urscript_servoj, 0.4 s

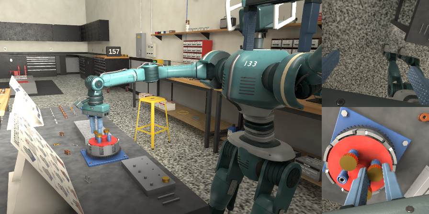R joints 85 36 -89 55 88 -85 -21, 601 -320 993, 0 0 -100, 63 -78 0, 24. L joints -22 138 35 67 130 -108 8, 435 408 1360, 0 0 -100, 0 -100 0, 110. Torso joints 474. Base. Camera 836 738 1355, -45 -86 -23, -89 46 1
servoj([1.4790, 0.6326, -1.5610, 0.9552, 1.5338, -1.4897, -0.3581]) # right
rq_move(201) # right
servoj([-0.3869, 2.4005, 0.6124, 1.1673, 2.2669, -1.8910, 0.1322]) # left
rq_move(0) # left
set_torso([0.474])
set_base([0.000, 0.000, 0.0000])

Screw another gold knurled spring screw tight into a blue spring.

servoj([1.4678, 0.6287, -1.5443, 0.9481, 1.5258, -1.4975, 0.6008]) # right
rq_move(254) # right
servoj([-0.3847, 2.3954, 0.6108, 1.1775, 2.2650, -1.8859, 0.1359]) # left
set_torso([0.476])
set_base([0.000, 0.000, -0.0001])
